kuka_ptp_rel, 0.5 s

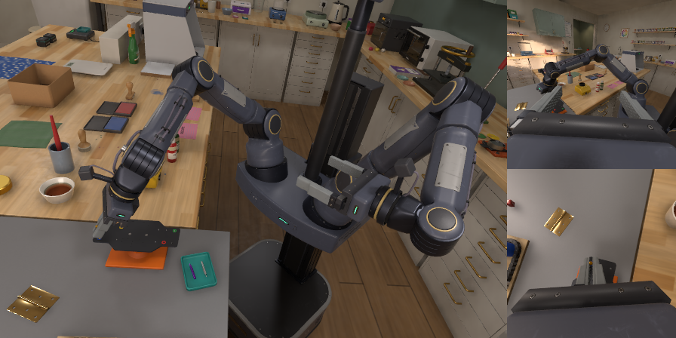R joints -5 54 23 65 -67 60 68, 684 -119 90, 46 -19 -87, -39 -92 -1, 5. L joints 61 4 34 101 58 104 64, 358 216 341, 7 -100 -7, -100 -6 -3, 110. Torso joints 496. Camera 848 453 702, -62 -52 -59, -71 69 14

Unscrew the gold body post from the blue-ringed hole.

R: PTP_REL {A1 20.38, A2 1.62, A3 22.51, A4 1.16, A5 10.52, A6 -6.80, A7 -64.20}
R: GRIP(0.0)
L: PTP_REL {A1 0.06, A2 -0.01, A3 -0.05, A4 0.13, A5 -0.05, A6 0.04, A7 -0.18}
